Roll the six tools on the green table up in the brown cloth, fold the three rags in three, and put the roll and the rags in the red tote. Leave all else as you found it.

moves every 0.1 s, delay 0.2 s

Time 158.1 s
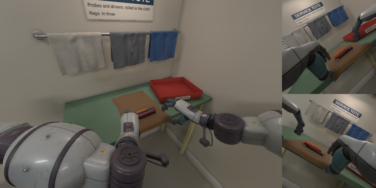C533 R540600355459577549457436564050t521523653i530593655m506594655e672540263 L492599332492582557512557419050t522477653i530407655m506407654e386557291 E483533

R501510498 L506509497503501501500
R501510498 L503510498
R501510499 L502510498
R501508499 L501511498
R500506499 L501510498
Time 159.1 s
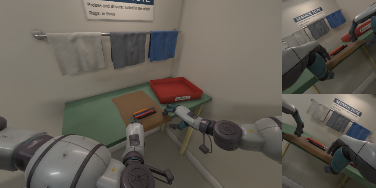C533 R541607354459577549458436564050t521523653i530593655m506594655e671542264 L495607330491579561511562422050t522478653i530407655m506407654e391563293 E483533

hold
hold
hold
R499500500 L499500500
R498501501 L499501501
R498502502 L499502502
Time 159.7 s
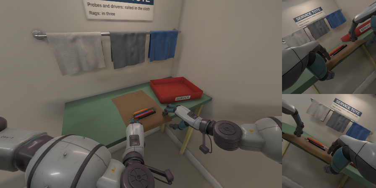C533 R541607354459577549457436564050t521523653i530593655m506594655e671542264 L495607330492579561511561422050t522478653i530407655m506407654e390563293 E483533

R497502503 L498503503
R497502504 L498502504
R497501505 L497501505
R497500506 L497500506
R497500505t500502500i500498500m500498500 L497500506t500498500i500502500m500501500
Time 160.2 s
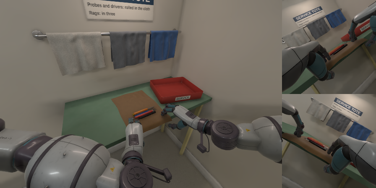C533 R540608356459577549457436564050t521523653i530593655m506594655e670543267 L494608331491579561511561422050t522478653i530407655m506407654e389563292 E483533

R497500505t501503500m500499500 L497499505e497495499
R498500504t501507499i500495499m500498499 L498499504t500494500i500504500m500502500e498495499
R499499503t500502500i500498500m500497500 L499499502t500498500i500502500m500502500e498498499
R500499501t500501500i500498500m500499500 Lt500498500m500501500e499500500
R501499499t500504500i500497500m500498500 L500499499t500495499i500504499m500502500
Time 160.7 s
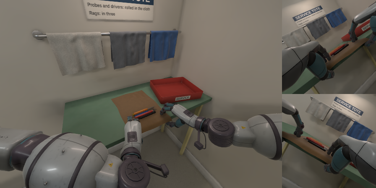C533 R538608359459577549457436564042t522528653i530589654m506591654e670544269 L493608334491579561511561422043t522473653i530411655m506409654e388562291 E483533

Rt500502500i500498500m500498500 L500498498t500498500i500503500m500502500
R501498498t500503500i500497500m500496500 Lt500497500i500503500m500504500
Rt500501500i500499500m499500500 L500499498t500501500i500499500m500500501
R501499498t500505499i500497499m500499500 L500499498t500495500i500502500m500501500
R501499498t500502500i500498500m500498500 L500499498t499499500m500502500
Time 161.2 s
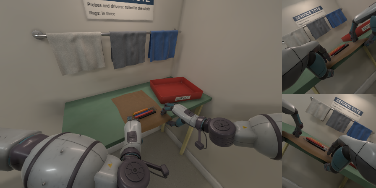C533 R539607358459577549457436564036t522530653i530586654m506588654e670544268 L493607333492579561511561422037t522470653i530414654m506412654e388561291 E483533

R501498498t500503500i500496500m500495500 L500499498t499497500i500504500m500505500
Rt500502500 L500498498t500497500i500504500m500505500
R501499499t500503500i500496500m500496500 Li500504500m500505500
R501499499t499503500i500496500m500495500 L501499499t500497500i500504500m500505500
R501499498t499503500i500496500 L501498498t500497500i500504500m500505500
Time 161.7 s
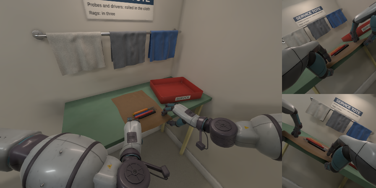C533 R539606357459577549457436564027t522534653i530581654m506583654e670543267 L493606332492579561511561422027t522466653i530419654m506418654e388561291 E483533

R501499498t500503500i500496500m500495500 Lt500497500i500504500m500505500
R502498499t500503500m500496500 L500498498t500497500i500503500
R502498499t500503500 L500499498t500496500i500502500
Rt500501500m500499500 L500499498t500499500
R501499499t500505499i500496499m500499499 L500499498t500495499i500504499m500503499
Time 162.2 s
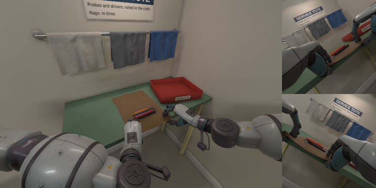C533 R540605356459577549457436564017t521539653i529576654m506576654e671542266 L493606331492579561511561422017t522461653i530424654m506424655e388561292 E483533

Rt500501500i500499500m500499500 Lt501491497i500507498m500505498
R500500499t500502500i500499500 Lt499500500i500499500m500499500
Rt500498501i500502501m500500501 Lt499502501i500498501m500499501
Rt500501500i500499500 Lt500499500i500500501m500500501
Rt500499500i500501500 Lt501492498i500505499m500503499
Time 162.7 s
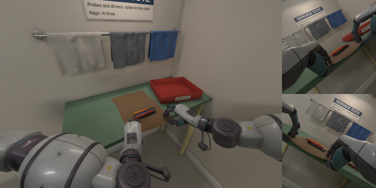C533 R540605356459577549457436564013t522541653i529574654m506575654e671542265 L493605331492579561511561422012t521458652i530426654m506426654e388562292 E483533

Lt500502501i500498500m500499500
hold
hold
hold
hold
